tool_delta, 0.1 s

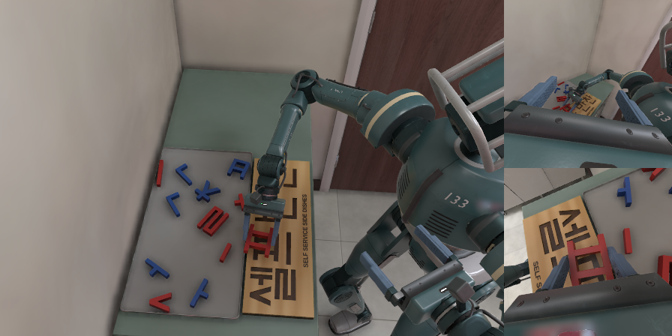R 42 1074 657, -13 76 -63, -98 1 21, 71. L 259 656 387, -46 7 89, 89 0 46, 110. Base. Camera 1946, 2 76 65, 100 -2 0

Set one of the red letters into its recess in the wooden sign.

R489484500509500490490 L500500500
